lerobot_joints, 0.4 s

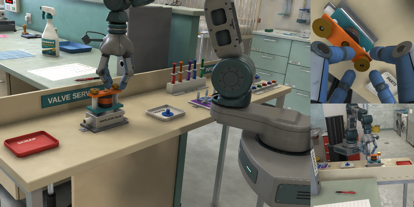R joints 28 -8 12 99 -1 69 113, 554 -205 137, 0 0 -100, -68 -73 0, 41, tips 0 -30 157, 30 0 157, 0 30 157, -30 0 157. Torso joints 588. Base. Camera 437 852 439, -1 -94 -33, -100 -1 6
{"j1.pos": 28.1, "j2.pos": -7.7, "j3.pos": 12.3, "j4.pos": 99.0, "j5.pos": -0.7, "j6.pos": 68.9, "j7.pos": 113.2, "grip.pos": 26, "thumb_x.pos": 0.0, "thumb_y.pos": -29.9, "thumb_z.pos": 157.3, "index_x.pos": 29.9, "index_y.pos": 0.0, "index_z.pos": 157.2, "middle_x.pos": 0.0, "middle_y.pos": 30.4, "middle_z.pos": 156.9, "ring_x.pos": -30.0, "ring_y.pos": 0.0, "ring_z.pos": 157.4, "t1.pos": 588.1, "forward.pos": 0.0, "left.pos": 0.0, "turn_left.pos": 0.0}

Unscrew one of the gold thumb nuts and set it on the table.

{"j1.pos": 21.8, "j2.pos": 0.9, "j3.pos": 12.0, "j4.pos": 99.6, "j5.pos": 0.5, "j6.pos": 68.4, "j7.pos": 159.9, "grip.pos": 5, "thumb_x.pos": 0.0, "thumb_y.pos": -17.9, "thumb_z.pos": 157.3, "index_x.pos": 17.6, "index_y.pos": 0.0, "index_z.pos": 157.4, "middle_x.pos": 0.0, "middle_y.pos": 18.2, "middle_z.pos": 157.9, "ring_x.pos": -18.0, "ring_y.pos": 0.0, "ring_z.pos": 157.4, "t1.pos": 588.6, "forward.pos": 0.1, "left.pos": 0.0, "turn_left.pos": 0.0}
